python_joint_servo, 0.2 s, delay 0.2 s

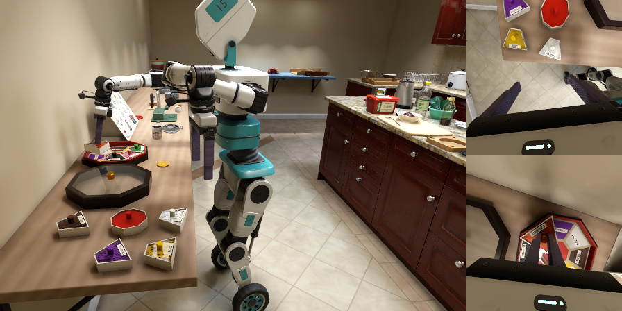R joints 90 18 -87 58 -100 83 -137, 648 -140 112, 21 -1 -98, -5 -100 0, 17. L joints 106 -11 83 106 72 95 83, 330 500 221, 0 0 -100, 0 -100 0, 128. Torso joints 391. Base. Camera 545 1302 587, -34 -86 -37, -94 35 4
right.servo_j([1.563, 0.311, -1.519, 1.014, -1.749, 1.451, -2.386])
right.gripper.move(0.017)
left.servo_j([1.855, -0.191, 1.444, 1.843, 1.252, 1.665, 1.456])
left.gripper.move(0.128)
torso.move(0.391)
base.move(0.000, 0.000, 0.000)

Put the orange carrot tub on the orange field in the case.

right.servo_j([1.541, 0.312, -1.527, 1.016, -1.759, 1.428, -2.382])
right.gripper.move(0.012)
